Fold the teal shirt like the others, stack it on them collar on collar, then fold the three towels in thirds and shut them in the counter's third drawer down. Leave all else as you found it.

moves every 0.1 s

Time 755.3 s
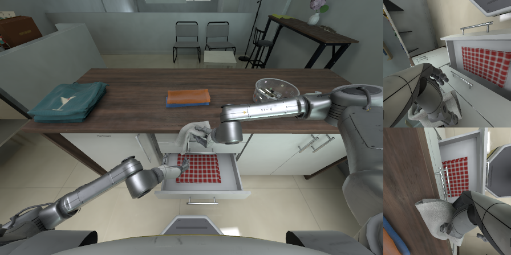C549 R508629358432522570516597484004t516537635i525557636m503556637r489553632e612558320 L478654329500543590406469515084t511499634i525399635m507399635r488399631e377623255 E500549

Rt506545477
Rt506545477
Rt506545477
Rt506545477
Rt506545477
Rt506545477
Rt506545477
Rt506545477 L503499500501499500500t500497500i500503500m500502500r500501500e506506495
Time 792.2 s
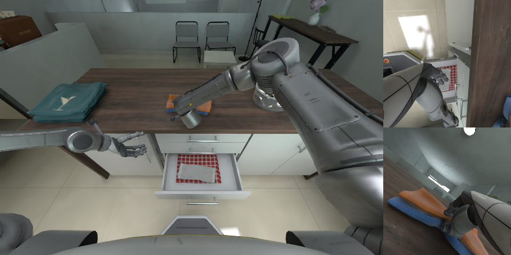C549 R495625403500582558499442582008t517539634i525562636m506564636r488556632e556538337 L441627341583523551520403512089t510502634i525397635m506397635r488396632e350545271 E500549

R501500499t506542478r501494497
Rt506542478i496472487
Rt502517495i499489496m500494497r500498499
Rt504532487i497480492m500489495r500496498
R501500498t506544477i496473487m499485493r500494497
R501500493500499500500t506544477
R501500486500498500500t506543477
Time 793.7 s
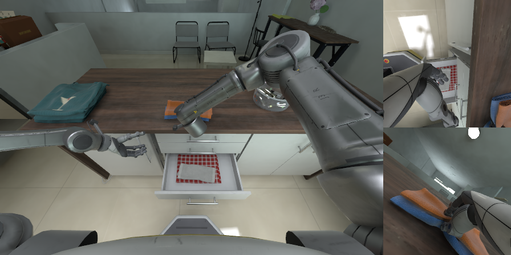C549 R495625388495583555492444583008t517539635i525563637m505564636r488556631e560534336 L441627341583523551520403512089t510502634i525397635m506397635r488396632e350545271 E500549

R501500483499497500500t506543477
R501500482499497500500t506543477r501495498
R501500482499497500500t506543477
R501500482498497500500t506543477e498495499
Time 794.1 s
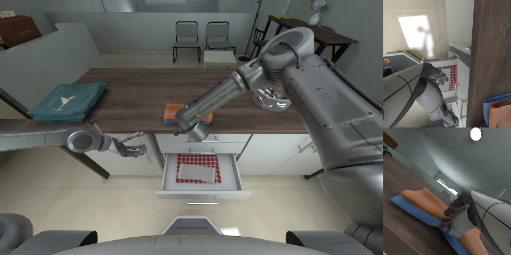C549 R495625381493584554488445583008t517539635i525563637m505564636r489556631e561533336 L441627341583523551520403512089t510502634i525397635m506397635r488396632e350545271 E500549

R501500482498497500500t506543477e496494499
R501500483499497500500t506543477e495494499
R501500489t506543477e497497500
R501500495t506543477e498499500
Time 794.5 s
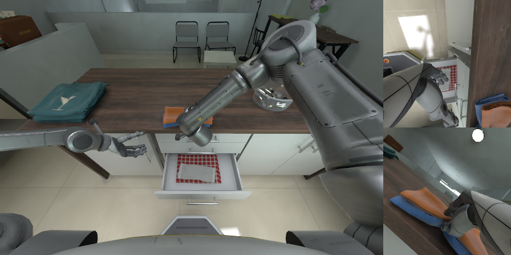C549 R496625375491584553485446583008t517539635i525563637m505564636r489556631e560530336 L441626341583523551520403512089t510502634i525397635m506397635r488396632e350545271 E500549

Rt506543477
Rt506543477
R501500498t506543477 Lt500502499i500497500m500497500r500497500
R501500493499499500500t506543477 L503501500500499500500t499505499i500495500m500495500r500495500
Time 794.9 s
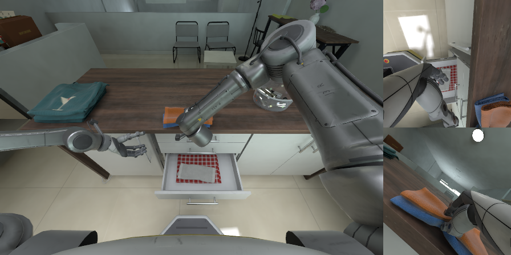C549 R496625375491585553485447583008t517539635i525563637m505564636r489556631e559530336 L441626341583523551520403512090t510502634i525396635m506396635r488395632e350544271 E500549

R501500488499498500500t506543477 L506503500500498500500t499504500
R501500486498498500500t506543477 L507504500500497500500
R501500486498498500500t506543477 L507504500500496500500m500499500e505499513
R501500486499498500500t506543477 L507505501500496500500
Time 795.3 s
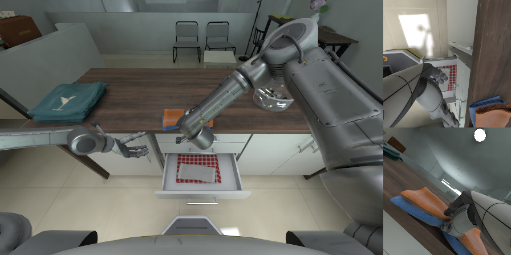C549 R496625370490586551483448584008t517539635i524563637m505564636r489556631e560529336 L443628342581523555519403513099t509506634i525392635m506392635r488391632e352545275 E500549

R501500486499498500500t506543477 L506505501500497500500
R500500486498498499500t506543477 L506505500500497500500
R500500485498497499500t506543477 L507504500500496500500
R501500485498497500500t506543477 L507504500501496500500
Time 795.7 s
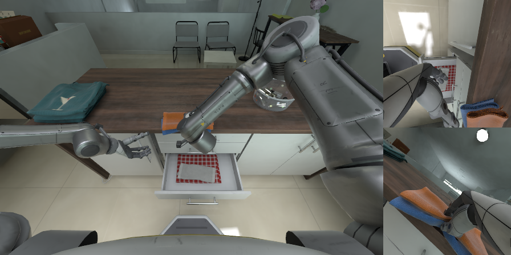C549 R495625364489587549480450584008t517539635i524563637m505564636r489556631e560528335 L445630343578522559518403514099t509506634i525392635m506392635r488391632e353546278 E500549

R501501486498498500500t506543477r500495498 L507504500500497500500
R501501486498498500500t506543477 L507504500500497500500
R501500486t506543477 L506504501500497500500
R501500491499499500500t506543477
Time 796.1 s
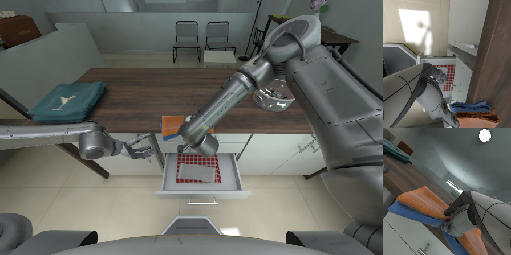C549 R496625359488587547478451585008t517539635i524563637m505563636r489556631e560528335 L447633344575522562517402514099t509506634i525392635m506392635r488391632e353551279 E500549

Rt506543477 L502500499500499500500
Rt506543477r500495498
R500500499500499500500t506543477
Rt506543477
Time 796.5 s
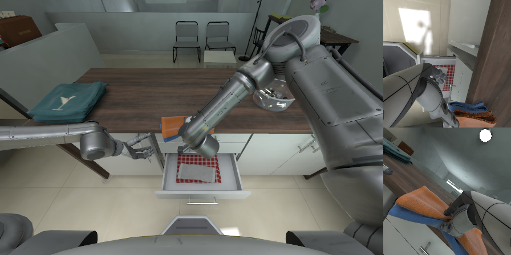C549 R495625358487588547477452584008t517539635i524563637m505563636r489555631e560528335 L447633344575522563516402514099t509506634i525392635m506392635r488391632e353551279 E500549

Rt506543477
Rt506543477 L503499500
Rt506543477 L510499504500499500500
Rt506543477 L519498508500497500500
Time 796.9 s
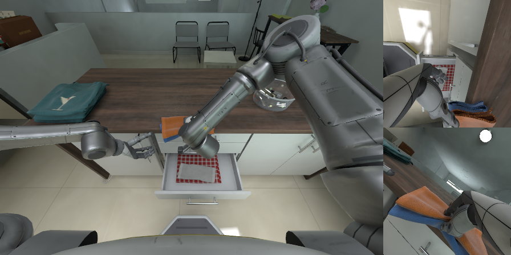C549 R495625358487588547477452584008t517539635i524563637m505563636r489555631e560528335 L448633344575522563516402514099t509506634i525392635m506392635r488391632e354553281 E500549

Rt506543477 L523498511
Rt506543477 L524498511500497501500e512516521
Rt506543477 L524498510501497501500e513516521
Rt506543477 L524498510501497500500e514515521
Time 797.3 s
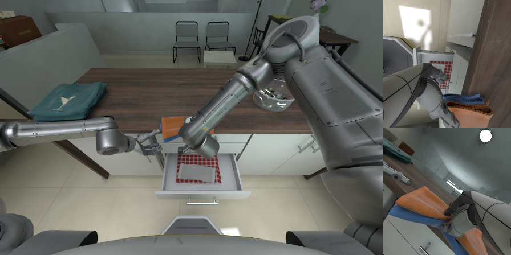C549 R495625358487588547477452584008t517539635i524563637m505563636r489555631e560528335 L458633350572522566516402514099t509506634i525392635m506392635r488391632e359560288 E500549

Rt506543477 L523498510500497500500e515516520
Rt506543477 L523497511500497500500e516515520
Rt506543477 L523498511500497500500
Rt506543477 L522498510500497500500
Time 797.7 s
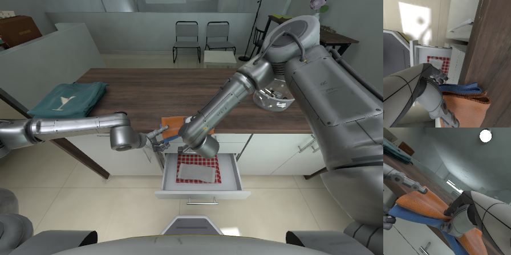C549 R495625358487588547477452584008t517539635i524563637m505563636r489555631e560528335 L468632355569522569515402515099t509506634i525392635m506392635r488391632e365566297 E500549

Rt506543477 L514498505
Rt506543477
Rt506543477 L501499499
Rt506543477
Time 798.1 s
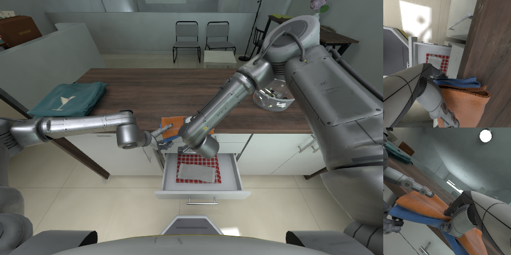C549 R495625358487588547477452584008t517539635i524563637m505563636r489555631e559528335 L471632356568522570515402516099t509506634i525392635m506392635r488391632e367568299 E500549

Rt506543477
Rt506543477
Rt506543477 Lt500498500i500504500m500504500r500503500
Rt506543477 L501498499t501496500i500505500m500505500r500504500
Rt506543477 L502497500i500505500m500505500r500504500
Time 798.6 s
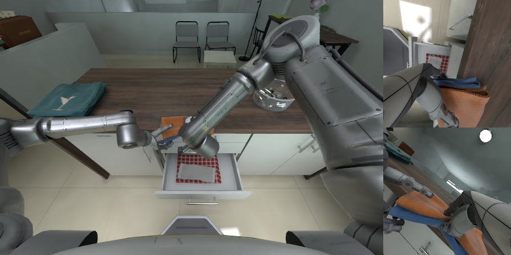C549 R495625358487588547477452584008t517539635i524563637m505563636r489555631e559528335 L471632356568522570515402516093t510504634i525395635m506395635r488393632e367568299 E500549

Rt506543477 L502497500t501497500i500505500m500505500r500504500
Rt506543477 L502497500t501497500i500505500m500505500r500505500
Rt506543477 L502497500t501497500i500505500m500505500
Rt506543477 Lt501497500i500505500m500505500r500505500
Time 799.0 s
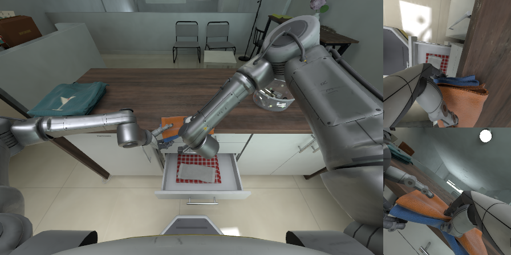C549 R495625358487588547477452584008t517539635i524563637m505563636r489555631e559528335 L472631357568522570515402516081t510499634i525402635m506402635r488399631e368568300 E500549

Rt506543477 L502498499t501497500i500505500m500505500r500505500
Rt506543477 L502497499t501497500i500505500m500505500r500505500
Rt506543477 L502497500t501497500i500505500m500505500r500505500
Rt506543477 L502497500t501497500i500505500m500505500r500505500
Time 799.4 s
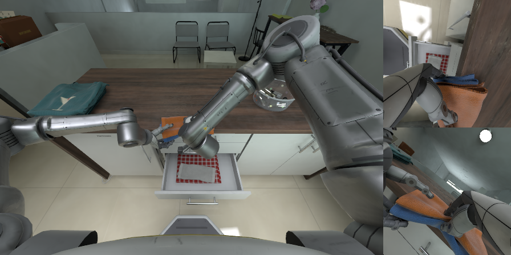C549 R495625358487588547477452584008t517539635i524563637m505563636r489555631e559528335 L472630357568522570515402516071t511495634i525409635m506408635r488406631e368568300 E500549

Rt506543477 L502497500t501497500i500505500m500505500r500505500
Rt506543477 L502497500t501496500i500505500m500505500r500505500
Rt506543477 L502497500t501496500i500505500m500505500r500505500
Rt506543477 Lt501496500i500505500m500505500r500505500
